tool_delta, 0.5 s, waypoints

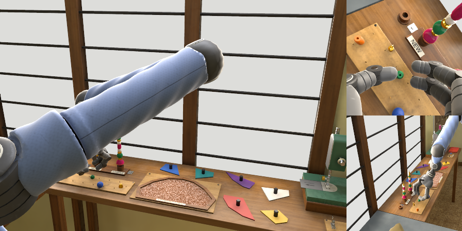R -330 643 1156, -11 88 47, 81 -19 56, 22, tips 0 -23 159, 15 21 160, -15 22 161. Camera 1493, 0 33 94, 100 -1 0

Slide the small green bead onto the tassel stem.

R489493527500500500501t500500500i500500500m500500500
